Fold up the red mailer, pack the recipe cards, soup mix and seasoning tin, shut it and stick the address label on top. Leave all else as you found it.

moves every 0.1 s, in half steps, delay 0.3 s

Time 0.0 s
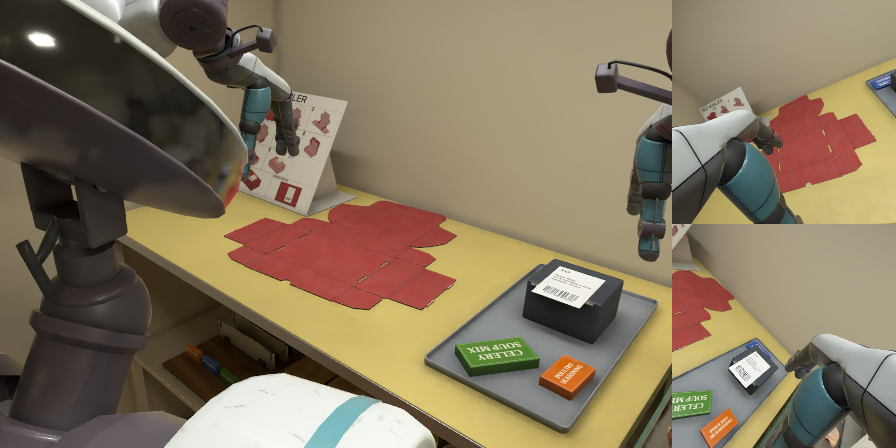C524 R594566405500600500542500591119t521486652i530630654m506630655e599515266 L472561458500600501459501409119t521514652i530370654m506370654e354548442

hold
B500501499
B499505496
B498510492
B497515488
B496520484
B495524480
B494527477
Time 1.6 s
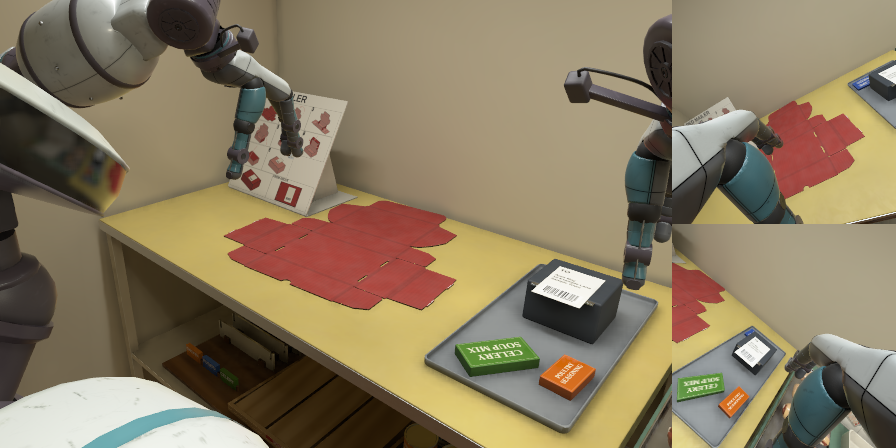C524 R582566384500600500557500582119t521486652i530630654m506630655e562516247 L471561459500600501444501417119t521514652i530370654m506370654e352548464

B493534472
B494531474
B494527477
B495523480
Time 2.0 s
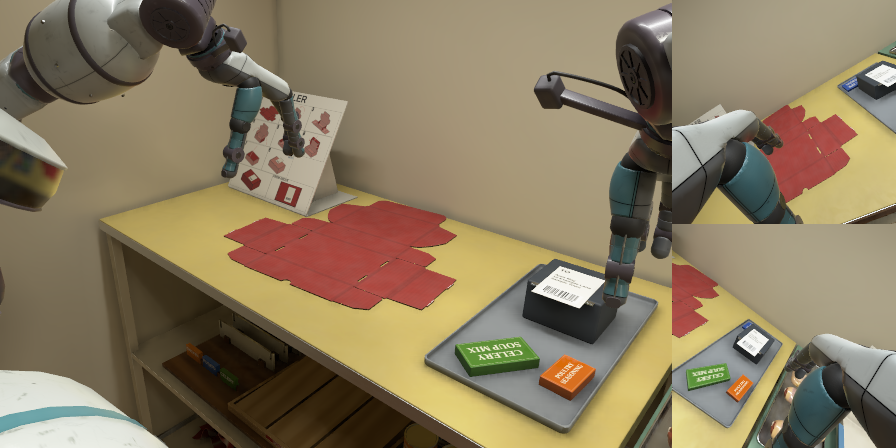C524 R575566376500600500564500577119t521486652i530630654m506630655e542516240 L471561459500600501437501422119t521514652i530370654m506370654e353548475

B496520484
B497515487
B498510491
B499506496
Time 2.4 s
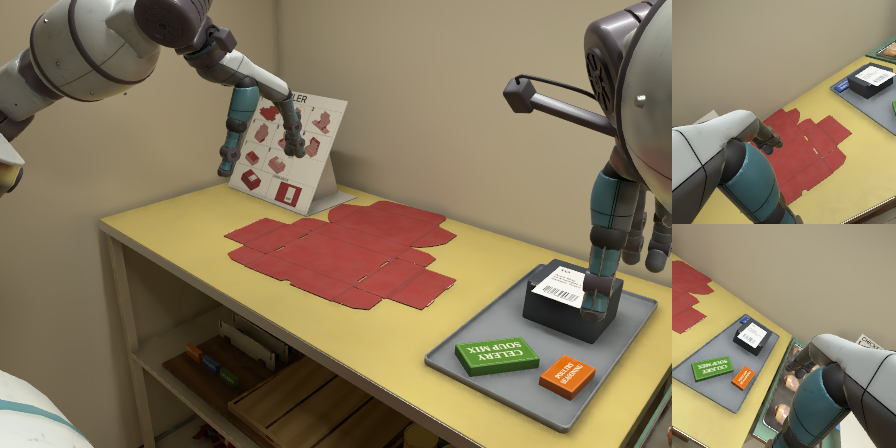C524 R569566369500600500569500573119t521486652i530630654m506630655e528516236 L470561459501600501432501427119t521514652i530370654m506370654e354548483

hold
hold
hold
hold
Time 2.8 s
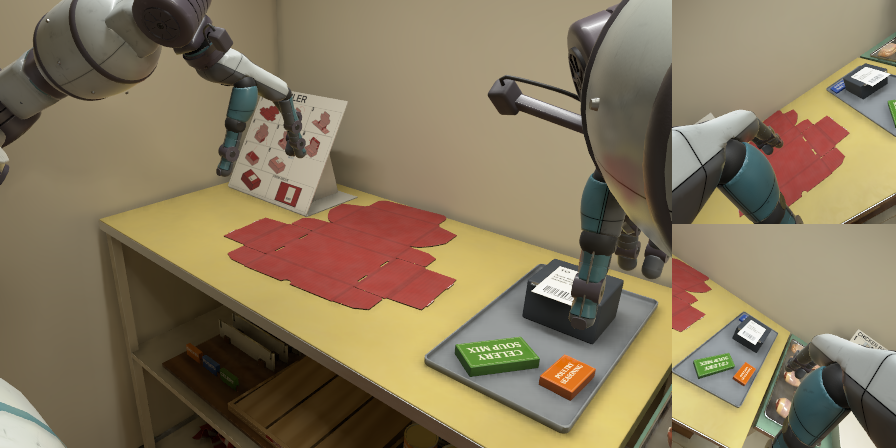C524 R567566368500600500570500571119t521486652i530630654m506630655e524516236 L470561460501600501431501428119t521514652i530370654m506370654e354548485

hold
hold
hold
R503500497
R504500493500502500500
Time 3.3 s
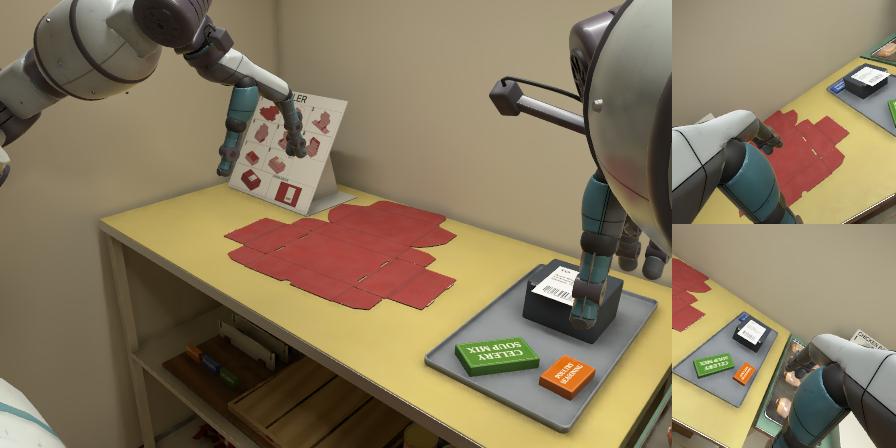C524 R567566368500600500570500571119t521486652i530630654m506630655e524515236 L470561460501600501431501428119t521514652i530370654m506370654e354548485

R508500490
R509502484502504501500
R513502479502504501500
R516504476502506501500e496512482
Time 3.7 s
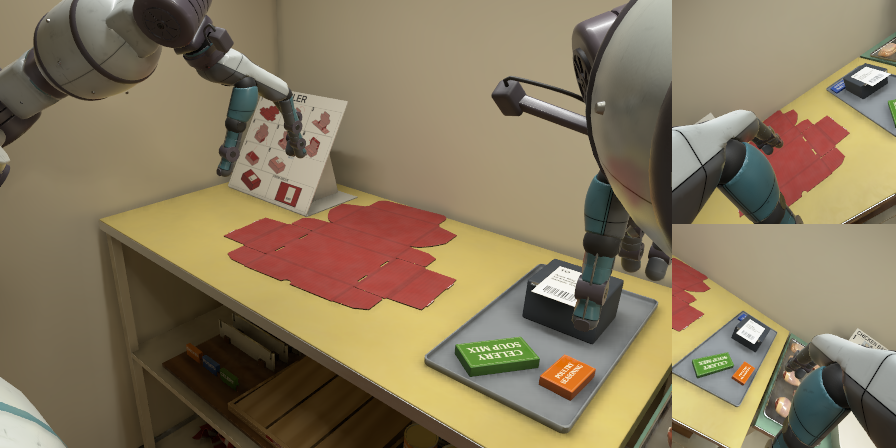C524 R568566366500600500571500571119t521486652i530630654m506630655e524516235 L470561460501600500431501428119t521514652i530370654m506370654e354548485

R520504473502506501500e492512479
R521504469502506501500e493518477
R522506465502508501500e496524475
R523508463503508503500e496528473
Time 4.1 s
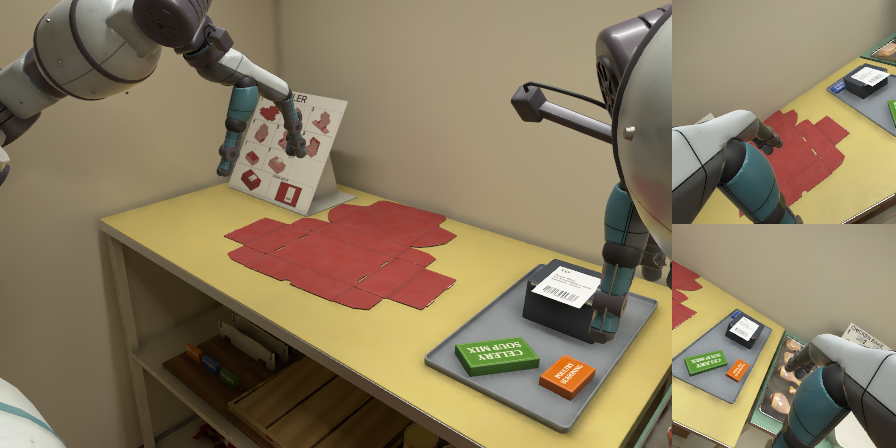C524 R572567361500600502574499568119t521486652i530630654m506630655e524520231 L470561460501600501431501428119t521514652i530370654m506370654e354548485

R523510461503508503500e497532472
R526514460503508503500e497536472
R526518460503510503500e496536473
R523520461503510503500e498542474
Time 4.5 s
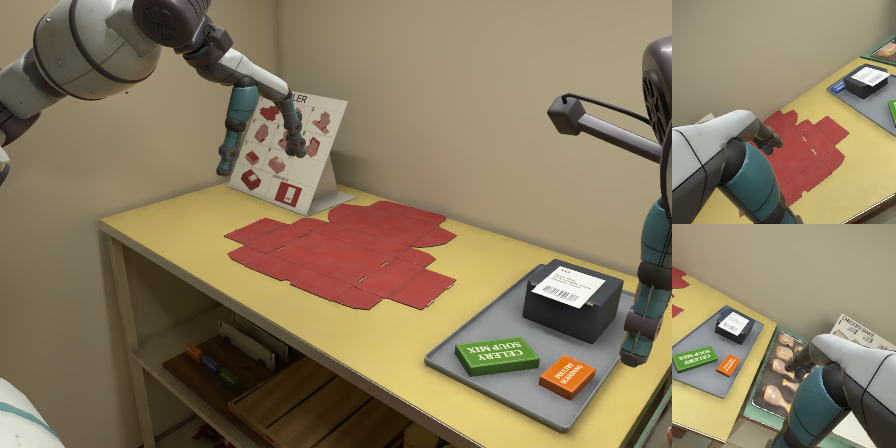C524 R577569354498600505577499563119t521486652i530630654m506630655e523526224 L470561460501600500431501428119t521514652i530370654m506370654e354548485

R523522463503508503500e500546475
R522526465503508505500e500548475
R521530467504508506500e501548479
R520534471504508506500
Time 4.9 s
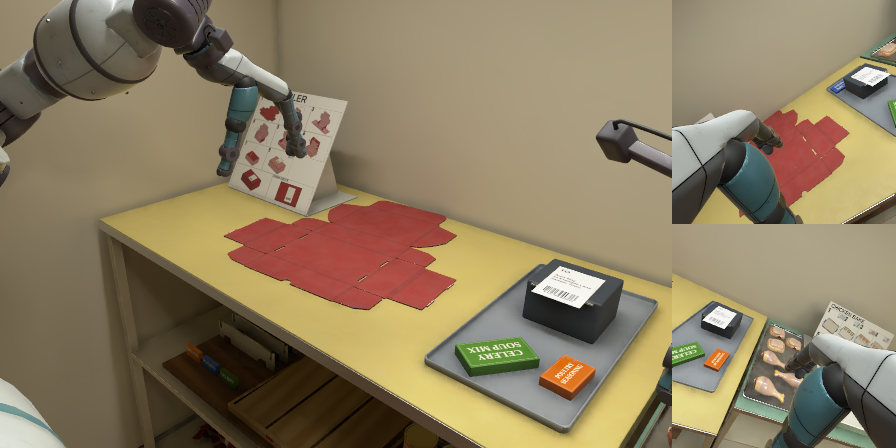C524 R582573345496600508582499558119t521486652i530630654m506630655e523536218 L470561460501600500431501428119t521514652i530370654m506370654e354548485

R518536477504506506500
R514540484503504505500
R512542489502504507500e510556495
R509542497504504508500e515564501
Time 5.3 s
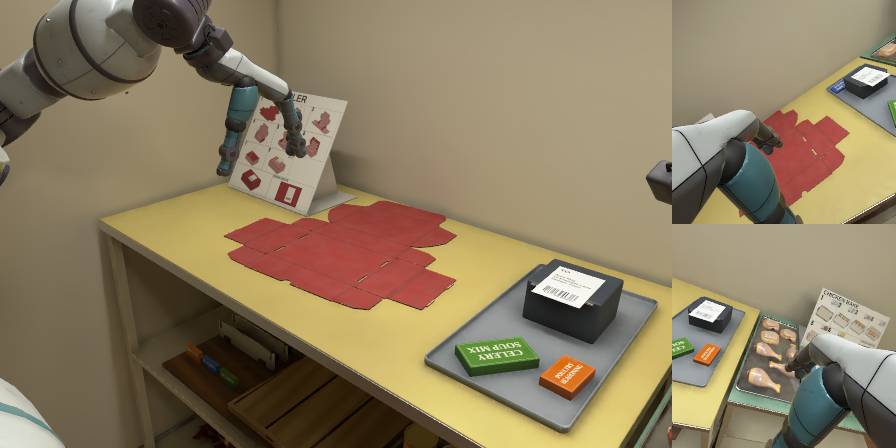C524 R586580339491599513585500553119t521486652i530630654m506630655e523549214 L470561460501600500431501428119t521514652i530370654m506370654e354548485

R507544504504502508500e518566508
R504544512502500507500e520566511
R502546520502500507500e522564518
R499542527503498505500e523564520
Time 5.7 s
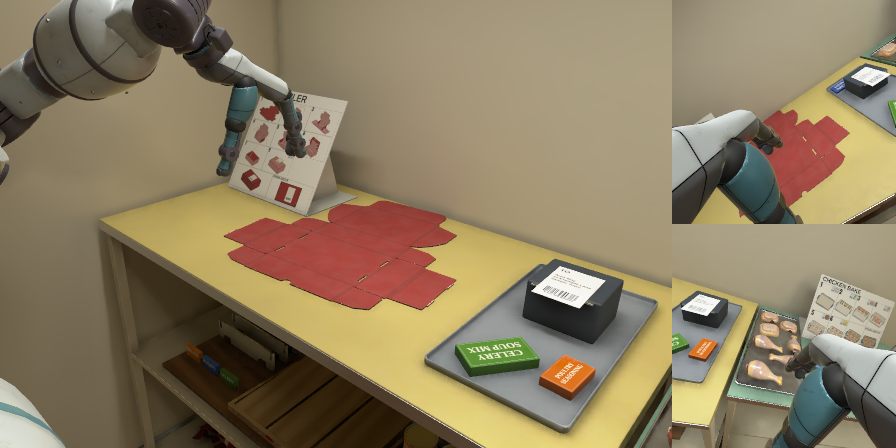C524 R588591339486598516586504551119t521486652i530630654m506630655e526562214 L470561460501600501431501428119t521514652i530370654m506370654e354548485

R497542535503496505500e527562528
R494536542501496504500e529556535
R489532551501494504500e530552542
R485532558501492504500e531548546
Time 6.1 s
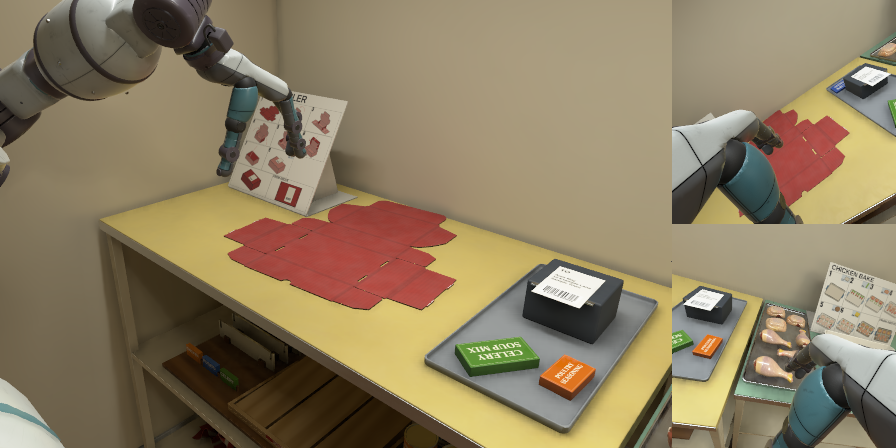C524 R588599344482597517585507553119t521486652i530630654m506630655e531576218 L470561460501600501431501428119t521514652i530370654m506370654e354548485

R484528560499492504500e532540551
R483522564499492502500e531536552
R480518567498490499500e530530554
R477514568498490499500e531524559
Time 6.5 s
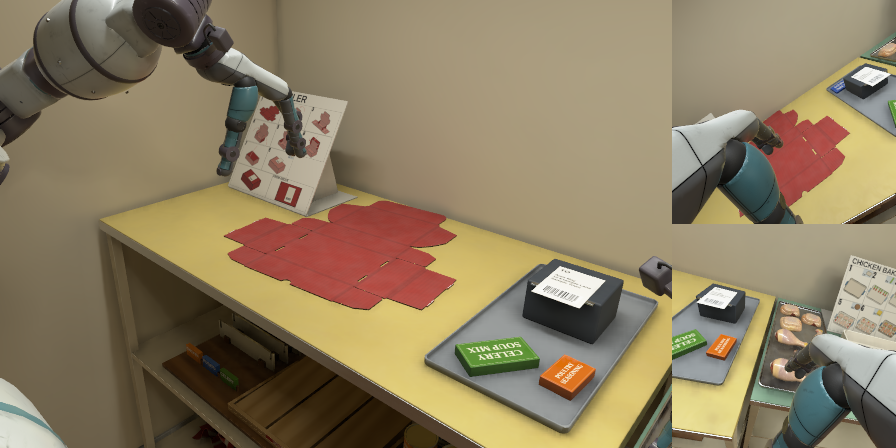C524 R585605356477596516582510557119t521486652i530630654m506630655e538586228 L470561460500600501431501428119t521514652i530370654m506370654e354548485

R475508570498490499500e530518561
R472504571497490497500e529512560
R471502568497490495500e526506561
R472500566496490494500e525504559
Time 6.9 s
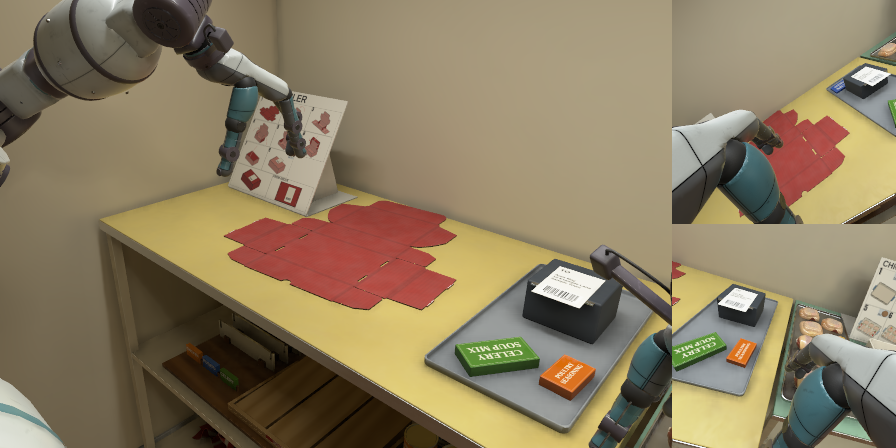C524 R580609371476596513577511563119t521486652i530630654m506630655e544591241 L470561460500600501431501428119t521514652i530370654m506370654e354548485

R470496564496490494500e524498561
R470492564496490494500e523492558
R472490560496490492500e520490559
R471490556496490492500e518488554
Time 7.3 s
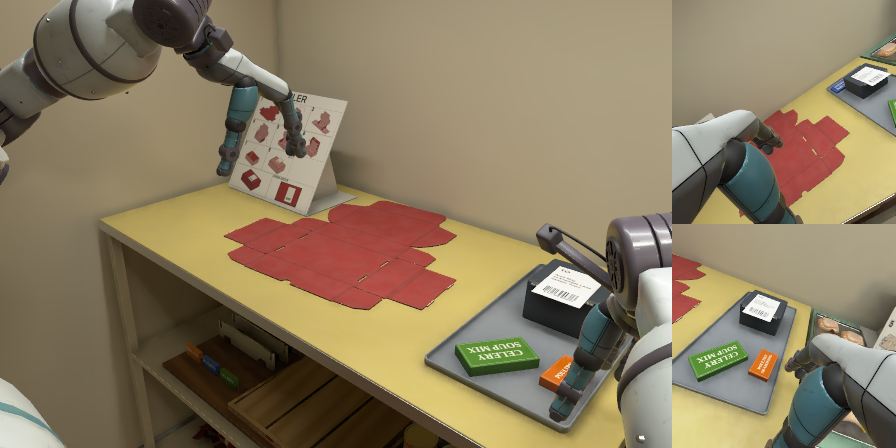C524 R573608387480598507572510569119t521486652i530630654m506630655e550592255 L470561460500600501431501428119t521514652i530370654m506370654e354548485

R472488552496492492500e516484554
R474488548496492492500e514480547
R475488544496492492500e512480546
R476488541496492492500e510482546
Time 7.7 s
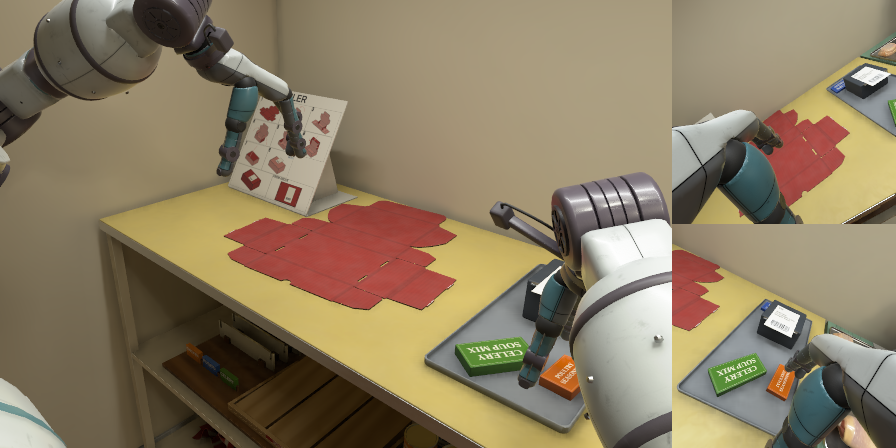C524 R568606397484599503568509573119t521486652i530630654m506630655e554589267 L470561460500600501431501428119t521514652i530370654m506370654e354548485

R477488537496494492500e508482539
R479488531496494492500e507480536
R480488527496496492500e506482534
R485490525498496493500e504484525
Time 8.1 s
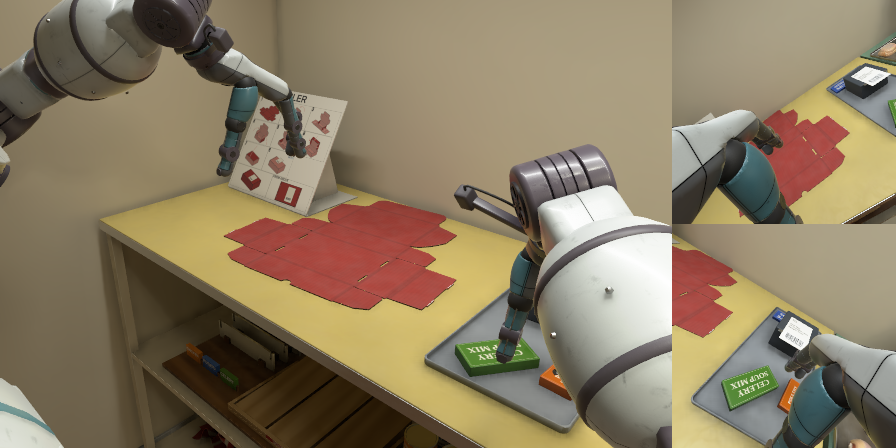C524 R563604406489599499565507576119t521486652i530630654m506630655e556585277 L470561460500600501431501428119t521514652i530370654m506370654e354548485

R487490521498496493500e503484522
R488494517497496495500e503488518
R491492514e502490513
R495496509499498497500
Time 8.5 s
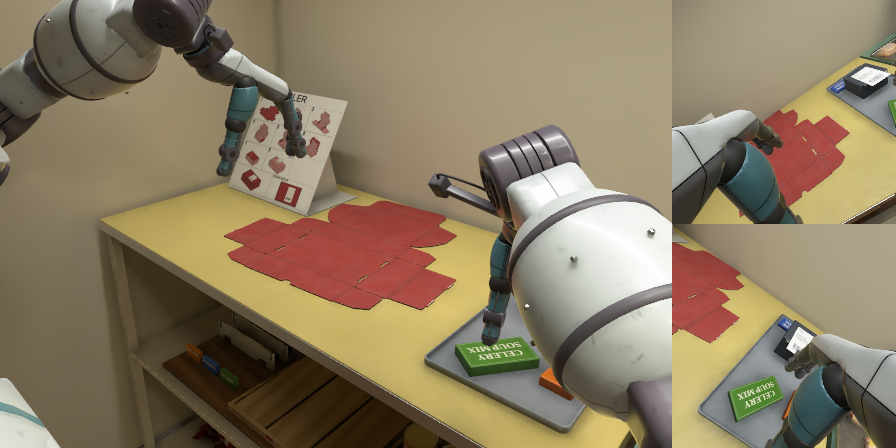C524 R559601412495600496562506578119t521486652i530630654m506630655e557581283 L470561460500600501431501428119t521514652i530370654m506370654e354548485

R496498505
hold
hold
hold
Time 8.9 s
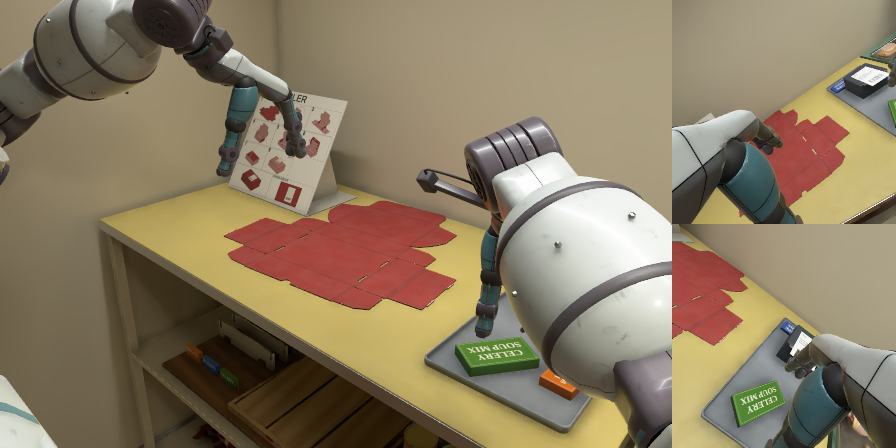C524 R558601413497600495561506579119t521486652i530630654m506630655e557580286 L470561460500600501431501428119t521514652i530370654m506370654e354548485

Lt499513495i502491497m500483496
Lt498522489i503493497
Lt498520490i504493497m501483495
Lt499513493i503493497m501483493
Li501493497m500483492
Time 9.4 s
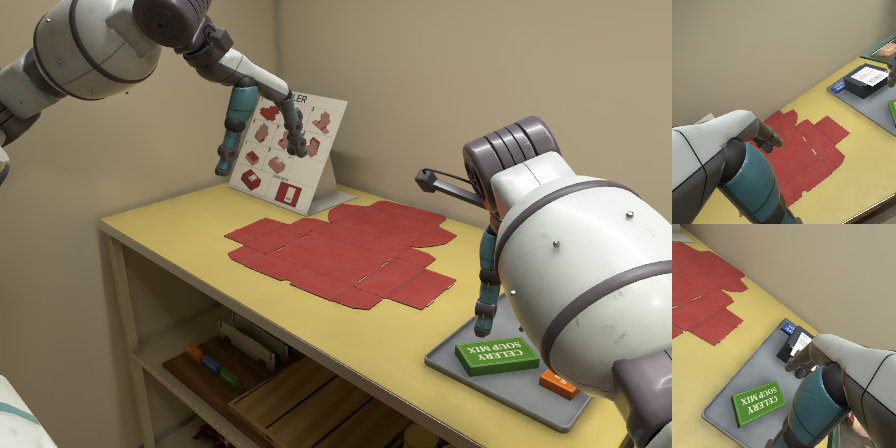C524 R558601413497600495561505579119t521486652i530630654m506630655e557580286 L470561460501600501431501428119t520529645i532366652m506355651e354548485

Li501493497m500484492
Li500493496m500485491
Li501493496m500489493
Li501493496m500491494
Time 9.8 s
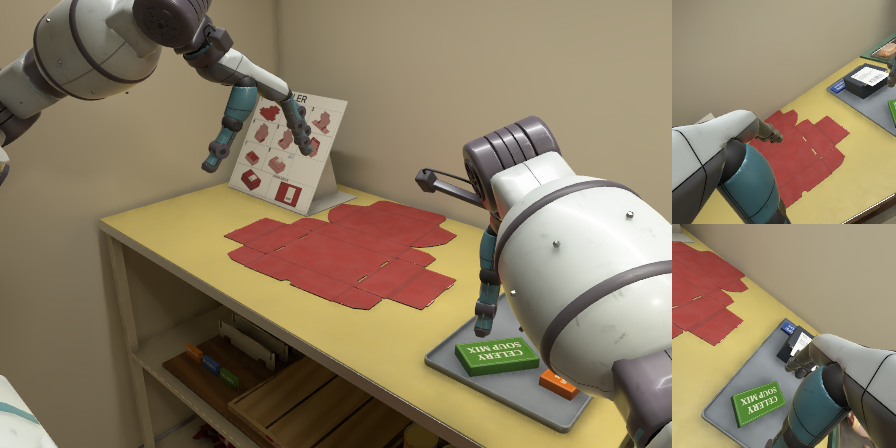C524 R558601413497600495561505579119t521486652i530630654m506630655e557580286 L470561460501600501431501428119t520535642i534360650m506335642e354548485

Lm500494497
Li500493496m500495498
Li500493496m500496498
R498498506 L498502506i500493496m500495497
